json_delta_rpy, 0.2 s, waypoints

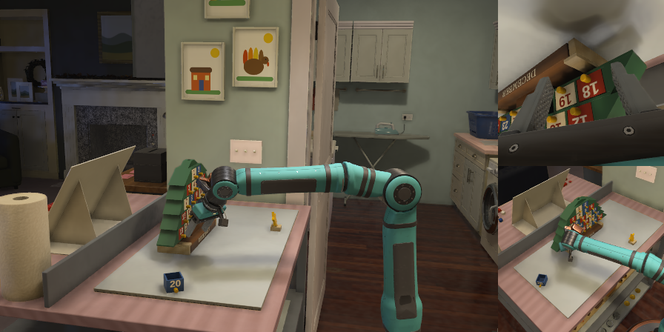R 729 166 116, 53 -22 -82, 38 92 0, 65. Base. Camera 71 1577 638, 31 -93 -19, -95 -32 2

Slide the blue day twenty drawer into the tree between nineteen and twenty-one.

{"arm": {"position": {"x": -23.1, "y": 129.5, "z": -20.0}, "rotation": {"roll": 2.3, "pitch": 5.6, "yaw": -15.0}}, "base": {"forward": -0.1, "left": 0.3, "turn_left": 0.0}}
